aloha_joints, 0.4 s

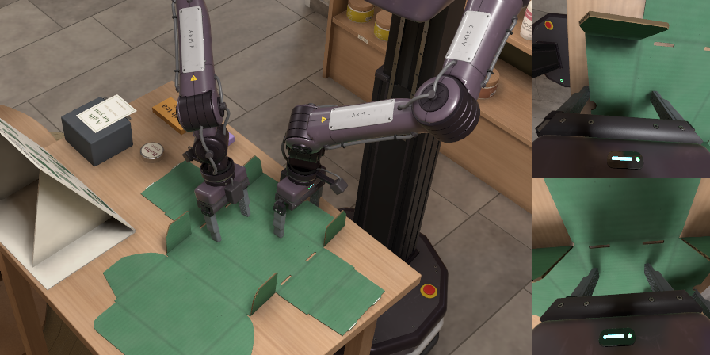R joints 59 21 -102 64 -47 -5 39, 476 -67 17, 0 25 -97, -100 -1 0, 83. L joints 58 14 -109 80 -56 -28 62, 368 26 16, 5 0 -100, 100 -1 5, 110. Torso joints 920. Base. Camera 1365 726 1385, -55 -43 -72, -64 76 3
[1.017, 0.244, -1.907, 1.390, -0.971, -0.489, 1.084, 1.00, 1.028, 0.368, -1.775, 1.110, -0.818, -0.087, 0.675, 0.75, 0.920, 0.000, 0.000, 0.000]

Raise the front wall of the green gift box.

[1.060, 0.249, -1.905, 1.418, -1.004, -0.468, 1.115, 1.00, 1.012, 0.357, -1.787, 1.086, -0.808, -0.081, 0.662, 0.76, 0.919, 0.000, 0.000, 0.000]
